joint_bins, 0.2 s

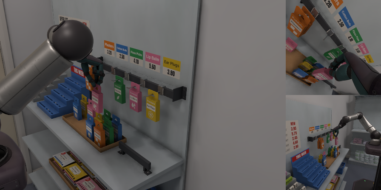R joints 32 50 95 106 -92 86 73, 510 150 276, 3 -26 -97, 100 -1 3, 0, tips 15 40 124, 24 52 126, 7 53 126, -10 43 56, -22 42 51. Torso joints 680. Base. Camera -1 -759 642, 60 71 -37, 77 -64 1

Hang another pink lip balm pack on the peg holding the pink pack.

159 131 141 135 127 120 111 0 128 128 128 128 128 128 128 128 128 128 128 128 128 128 128 128 128 128 128
